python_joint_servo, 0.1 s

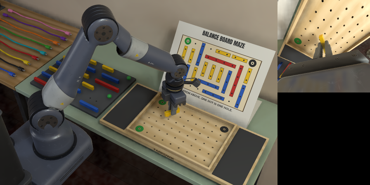R joints 39 41 85 0 55 -7, 425 -293 108, -1 1 -100, -54 -84 -1, 11. Torso joints 525. Base. Camera -458 -754 1130, 60 42 -68, 56 -83 -2
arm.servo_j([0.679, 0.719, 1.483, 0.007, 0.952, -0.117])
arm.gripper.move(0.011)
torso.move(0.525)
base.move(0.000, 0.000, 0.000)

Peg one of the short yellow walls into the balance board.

arm.servo_j([0.749, 0.805, 1.322, -0.005, 1.023, -0.319])
arm.gripper.move(0.000)
